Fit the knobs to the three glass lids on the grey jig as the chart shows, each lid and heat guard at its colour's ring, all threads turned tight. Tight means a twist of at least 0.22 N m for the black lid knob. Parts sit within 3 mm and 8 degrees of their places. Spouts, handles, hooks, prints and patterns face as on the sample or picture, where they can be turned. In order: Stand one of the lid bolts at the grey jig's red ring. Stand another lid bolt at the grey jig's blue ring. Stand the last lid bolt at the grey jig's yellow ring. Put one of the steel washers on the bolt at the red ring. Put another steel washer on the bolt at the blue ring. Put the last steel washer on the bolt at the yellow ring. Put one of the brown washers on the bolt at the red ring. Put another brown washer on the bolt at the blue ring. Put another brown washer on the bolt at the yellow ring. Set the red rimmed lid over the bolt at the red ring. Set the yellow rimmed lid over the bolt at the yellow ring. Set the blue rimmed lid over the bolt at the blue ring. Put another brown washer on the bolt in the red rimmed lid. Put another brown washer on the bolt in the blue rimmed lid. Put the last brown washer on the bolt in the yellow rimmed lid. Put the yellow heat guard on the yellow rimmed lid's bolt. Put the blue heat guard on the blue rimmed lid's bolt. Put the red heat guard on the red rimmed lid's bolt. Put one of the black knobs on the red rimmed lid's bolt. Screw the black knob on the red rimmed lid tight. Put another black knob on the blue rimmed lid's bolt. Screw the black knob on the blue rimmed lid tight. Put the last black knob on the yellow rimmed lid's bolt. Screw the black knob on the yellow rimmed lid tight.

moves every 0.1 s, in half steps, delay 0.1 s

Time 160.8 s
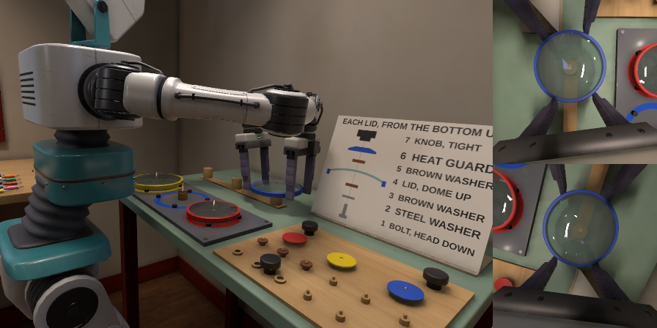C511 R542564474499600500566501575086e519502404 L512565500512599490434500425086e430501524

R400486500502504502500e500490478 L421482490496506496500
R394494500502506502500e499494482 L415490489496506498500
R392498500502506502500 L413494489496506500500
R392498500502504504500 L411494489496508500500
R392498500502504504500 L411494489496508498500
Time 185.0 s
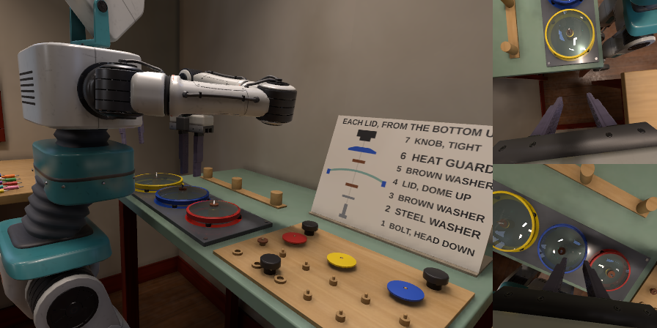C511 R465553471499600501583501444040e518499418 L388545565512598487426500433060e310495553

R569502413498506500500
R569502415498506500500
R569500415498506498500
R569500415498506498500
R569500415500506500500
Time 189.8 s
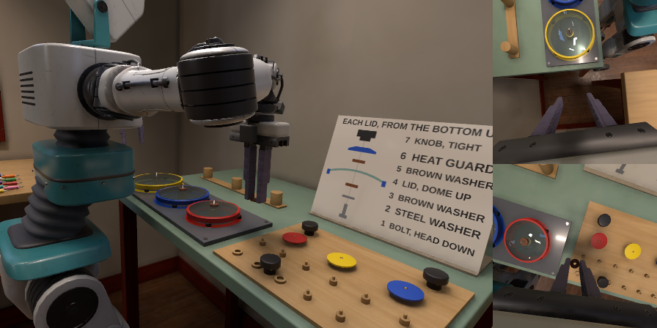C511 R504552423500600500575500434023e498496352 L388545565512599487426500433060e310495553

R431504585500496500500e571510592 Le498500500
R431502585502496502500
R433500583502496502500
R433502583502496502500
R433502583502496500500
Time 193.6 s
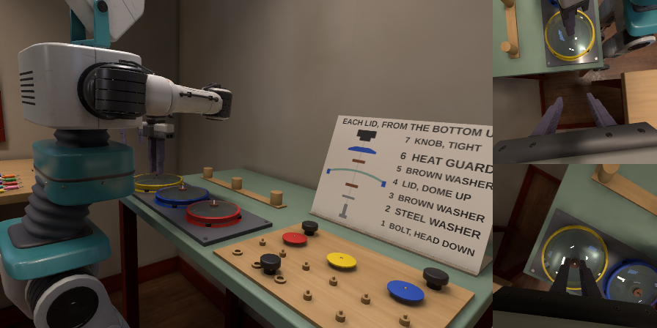C511 R423564522500600500584500446023e479500472 L388545565512599487426500433060e310495553

R500512500
hold
hold
hold
R500500500500500500513
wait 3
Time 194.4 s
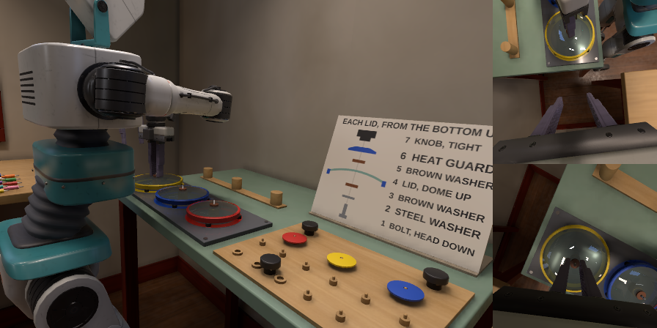C511 R423567522500600500584500446029e479502472 L388545565512599487426500433060e310495553

hold
hold
R500488500
R500468500
R509448491500500500538
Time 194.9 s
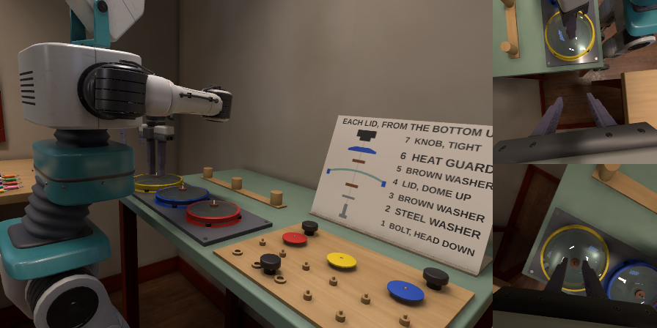C511 R423565522500600500584500446036e479502472 L388545565512599487426500433060e310495553

R526434474e531464482
R548444454e551470466
R563474437500502500500e570492449
R572494427498504500500e575504436
R574500424e574506429
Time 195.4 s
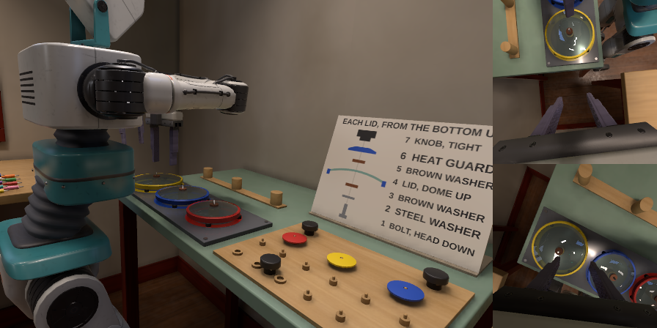C511 R435553511500600501584501446074e490495465 L388545565512598487426500433060e310495553

R574502424498504500500e570508423
R574502424e565506417
R574502424498502500500
R574500424498502500500
R576500424498504500500
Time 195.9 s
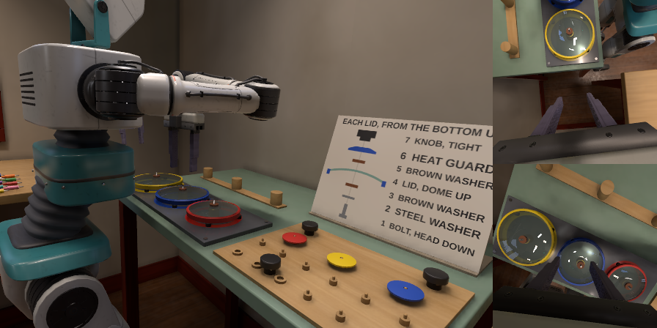C511 R455553490499600501582501443074e509497442 L388545565512598487426500433060e310495553

R576502424
R574502426498502500500
R574500426498504500500
R574500426
R574502424498502500500
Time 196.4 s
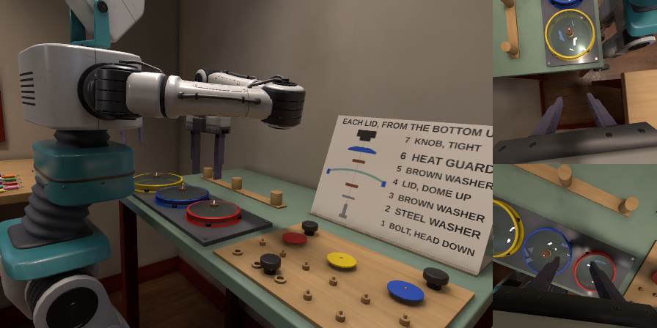C511 R478553468499600501580501441074e519499405 L388545565512598487426500433060e310495553

R574502424498504498500
R574500426498504498500e481490388
R574500426
R574500426498502500500
R574500426498504500500
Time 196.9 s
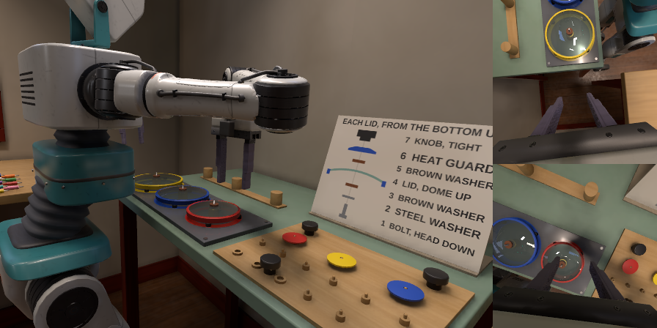C511 R498553447499600501579501439074e512498374 L388545565512598487426500433060e310495553

R574500426
R576500426500504498500
R576500426
R574500426498502498500
R574500426498504500500
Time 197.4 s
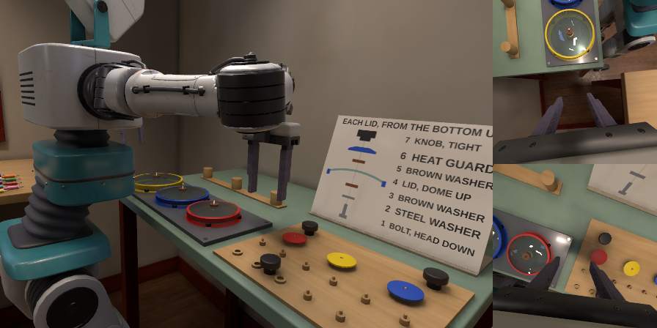C511 R519553426499600501577501436074e500496354 L388545565512598487426500433060e310495553

R574500426
R574500426500502498500
R574500426500502498500
R574500426498504498500
R574502427
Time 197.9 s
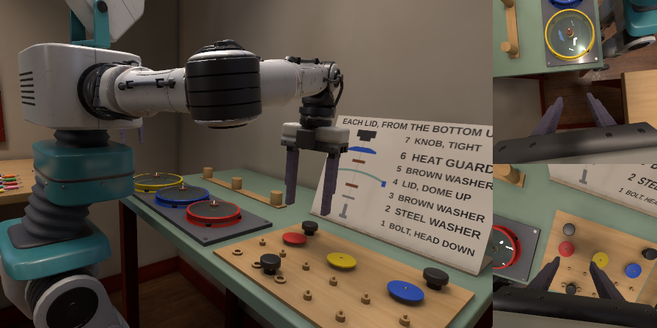C511 R539553406499600501575501434074e493495347 L388545565512598487426500433060e310495553

R572508429498502498500
R554528446
R528552472498502500500
R511554491
R502536498500500498500
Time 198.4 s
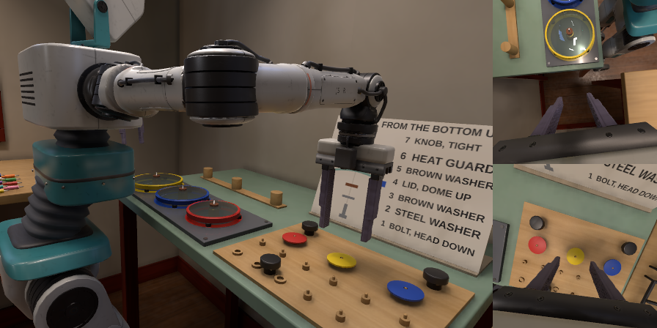C511 R551561394499600500574501433074e493495347 L388545565512598487426500433060e310495553

R500516500
hold
R500502502
hold
hold
R500512500
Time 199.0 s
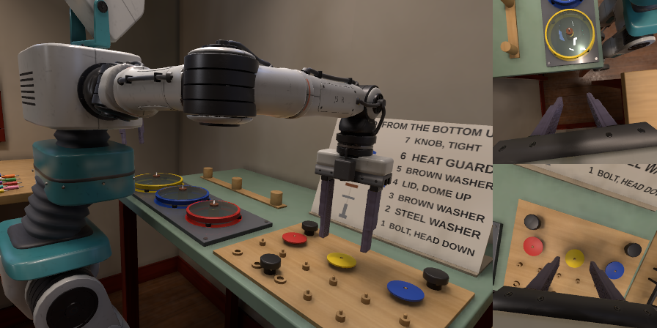C511 R551564394500600500574500433074e493495347 L388545565512599487426500433060e310495553

R500526502
R500536502
R500538500
R500530500
R500520500
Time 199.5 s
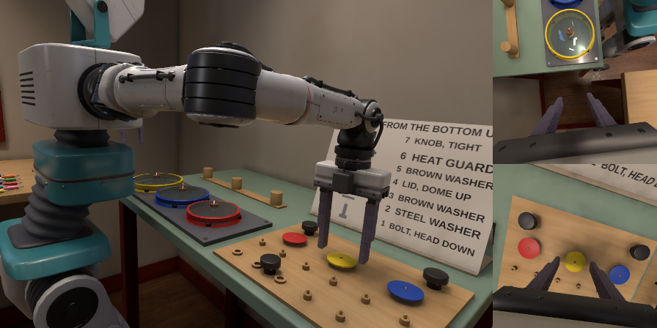C511 R551572394499600500574501433074e493495347 L388545565512599487426500433060e310495553

R500510500
hold
R500500500
R500500500500500500477
hold
hold
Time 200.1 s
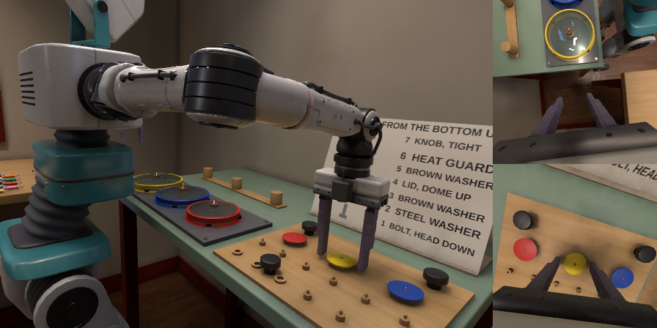C511 R551574394500600500574500433068e493495347 L388545565512599487426500433060e310495553

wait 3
R500502500500500500494
hold
hold
R500486500
R500468500
R500438500
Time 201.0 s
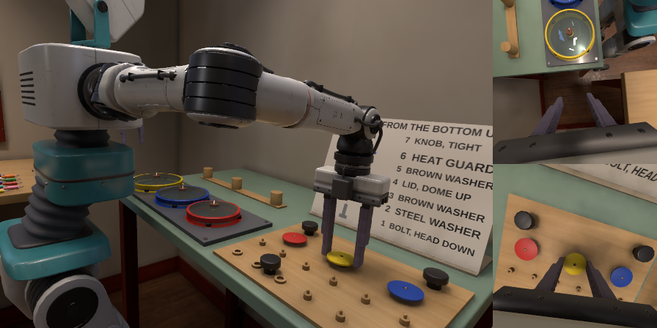C511 R551571394500600500574500433055e493495347 L388545565512599487426500433060e310495553

R496416504
R478416522
R459430543
R443458564500498502500
R432486575500496502500
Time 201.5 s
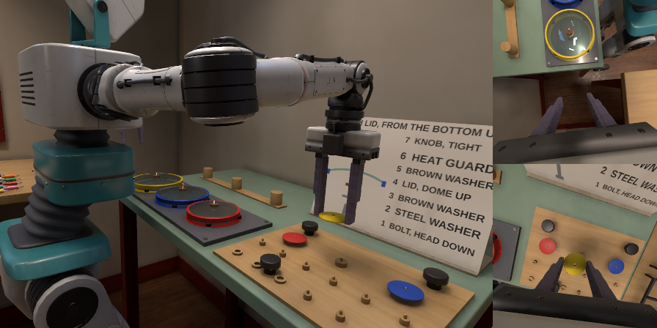C511 R543552403500600500574500433055e493494347 L388545565512599487426500433060e310495553

R426500580
R424502580500496502500
R424502580502496502500
R426502580502496502500
R426502580e539504545 Le498500500
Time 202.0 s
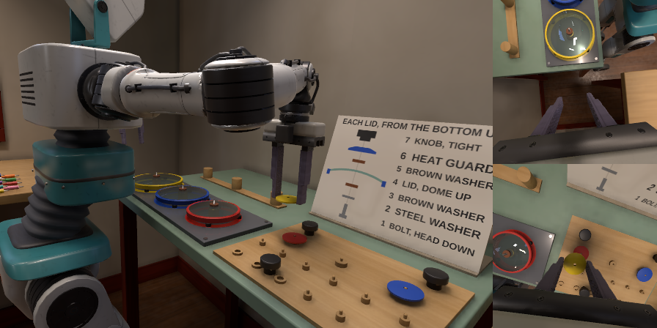C511 R524552422500600500577500436055e498496352 L388545565512599487426500433060e310495553

R426502580500498500500
R428500581502496500500
R426502580
R426500580502498502500
R426500580500496502500
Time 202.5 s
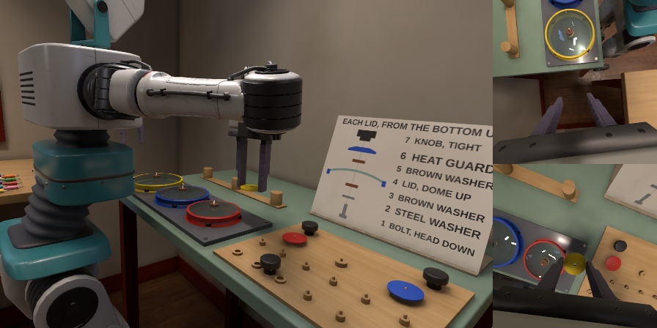C511 R504552444500600500578500438055e510498368 L388545565512599487426500433060e310495553

R426500580e536500603
R426502580502498500500
R426502580502498500500
R426500580502496502500
R426500580
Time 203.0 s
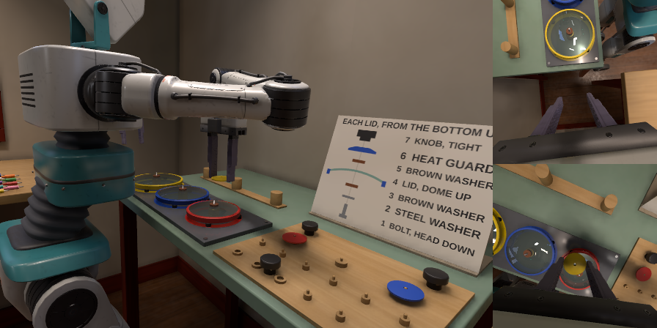C511 R483553466500600500580500440055e518499398 L388545565512599487426500433060e310496553

R426502580502498500500
R426502580500496500500
R426500580
R426500580502496500500
R426502580
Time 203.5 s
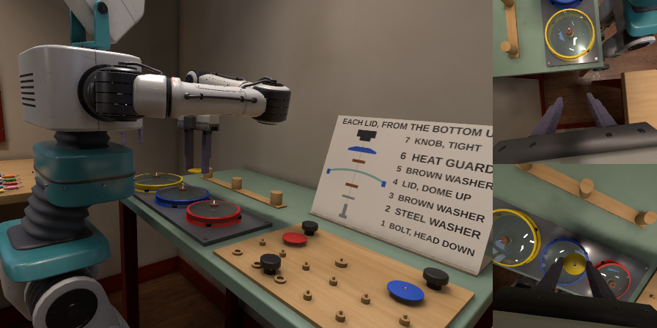C511 R463553489500600499582499442055e514499432 L388545565512599487426500433060e310496553

R426502578
R426500580502496502500e441490586
R426500580e436488579
R426500580502496500500
R426502580
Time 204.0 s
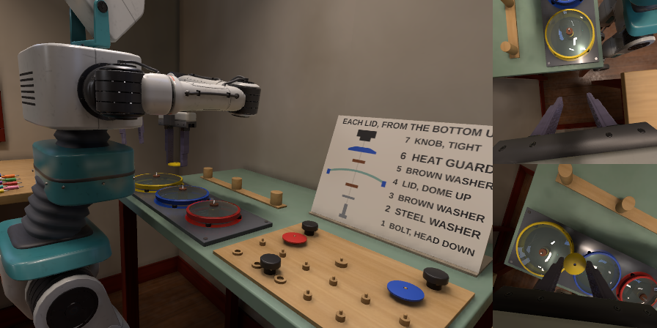C511 R442553510500600499583500445055e498496457 L388545565512599487426500433060e310495553

R430502577502496500500 L500500500
R443500562
R460500545
R480500525
hold
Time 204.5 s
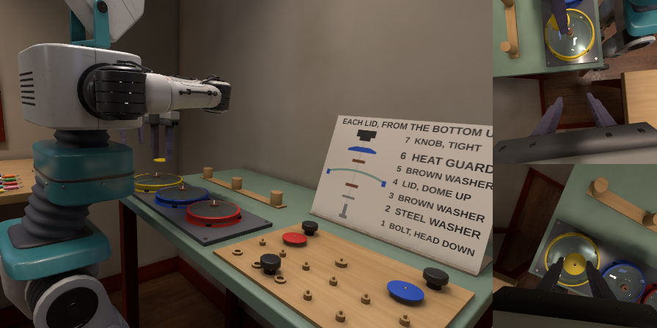C511 R426553527500600499584500446055e477495473 L388545565512599487426500433060e310495553

hold
hold
hold
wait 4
R493514489
R486532479
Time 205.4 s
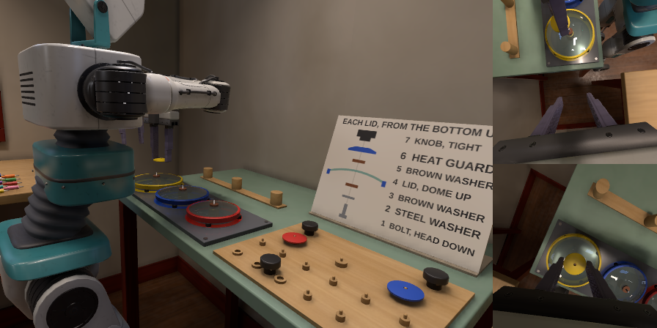C511 R427553527500600500584500446055e478495473 L388545565512599487426500433060e310495553

R486542477
R489542481
R493532489
R498522496
R500518500e502502498
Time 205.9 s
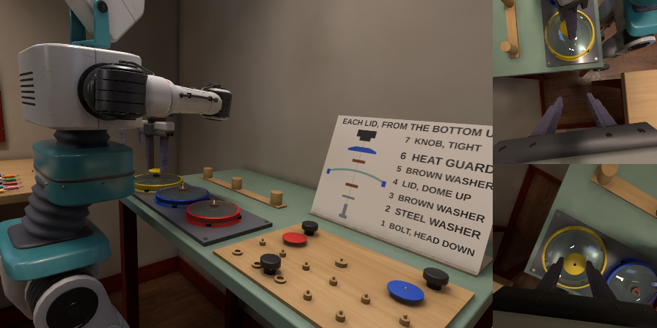C511 R424563522500600500584500446055e479501472 L388545565512599487426500433060e310495553

R500518500
R500510500
hold
hold
R500500500502500500513
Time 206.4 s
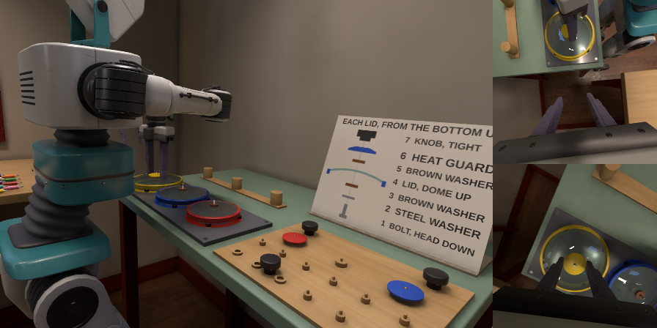C511 R424566522500600500584500446055e479502472 L388545565512599487426500433060e310495553

hold
R500500500500500500500
hold
R500488500
R500468500
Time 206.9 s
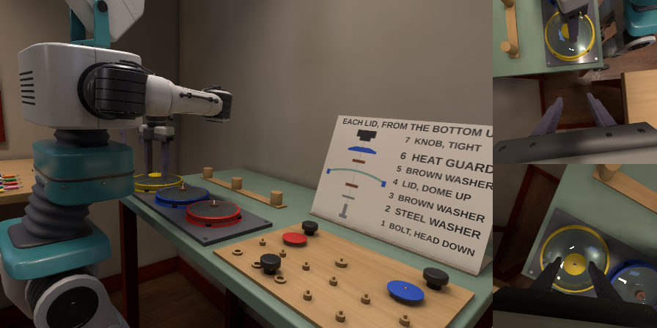C511 R424565522500600500584500446068e480501472 L388545565512599487426500433060e310495553

R511448489500500500506
R528436470
R550446450500502500500
R565474433
R574494424498502500500
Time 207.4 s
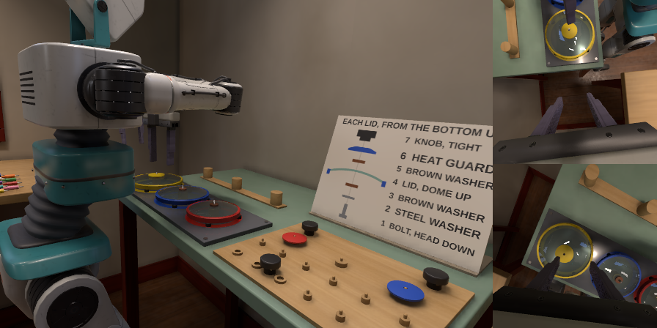C511 R433553512500600501584501446074e491496464 L388545565512598487426500433060e310495553

R576502420498502500500e576502426
R576502420498504500500
R574502420
R574502420498502500500
R576502420498502500500
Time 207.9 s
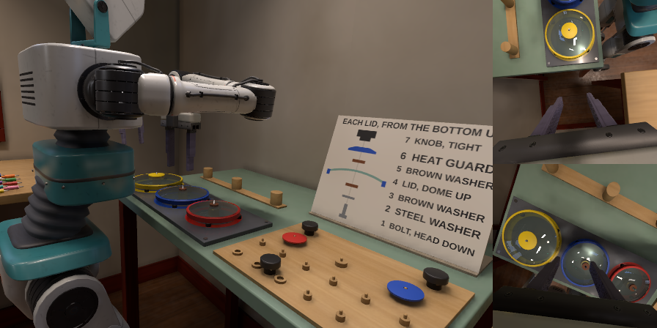C511 R454553491500600501583501444074e510498441 L388545565512598487426500433060e310495553

R576502420498502500500
R576500422498502500500
R574500422498504500500
R574502420
R576502420
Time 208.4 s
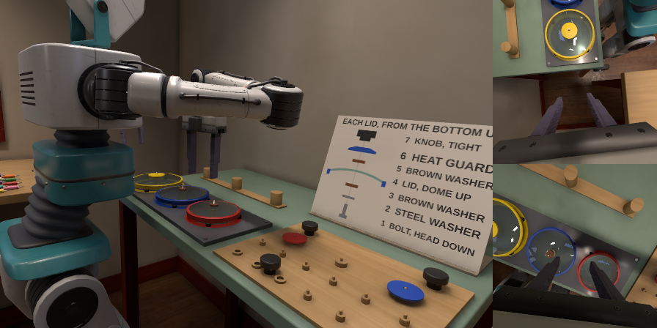C511 R475553469499600501581502442074e519500408 L388545565512598487426500433060e310495553

R576500422498502500500
R574500422498504500500
R574500422e473488384
R576500422498502498500e462486389
R576500422498504498500
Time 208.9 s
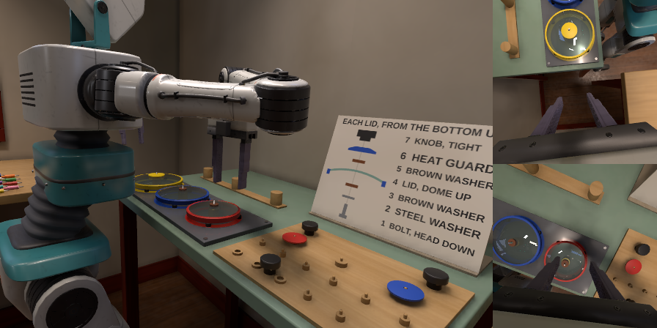C511 R494553449499600501580502440074e515499380 L388545565512598487426500433060e310496553

R576500422
R576500422498502500500
R574500422498502500500
R574500422498504498500
R576500422
